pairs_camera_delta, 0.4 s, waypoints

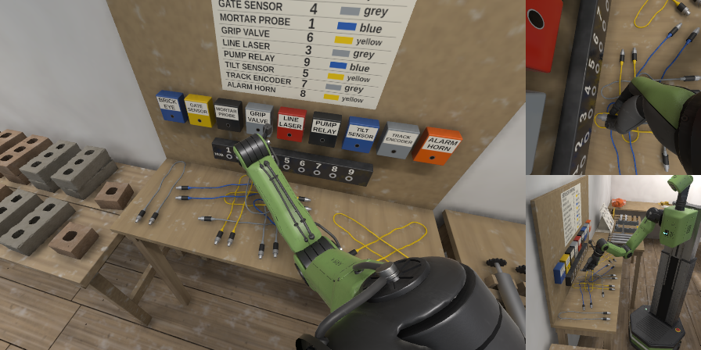R -27 -13 776, -41 -9 91, 66 66 36, 3, tips 15 33 125, 16 58 125, 6 45 62, -10 43 55. Base. Head -34 46. Camera 1483, 0 -70 -72

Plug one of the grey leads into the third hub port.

position x=+2 y=-4 z=+6 rotation rx=+1.0 ry=-0.3 rz=-1.8 grip=-3 thumb thumb_x=+3 thumb_y=+17 thumb_z=-6 index index_x=+3 index_y=-16 index_z=-7 middle middle_x=+0 middle_y=+0 middle_z=+0 ring ring_x=+0 ring_y=+0 ring_z=+0 | base forward=+0 left=+0 turn_left=+0.0
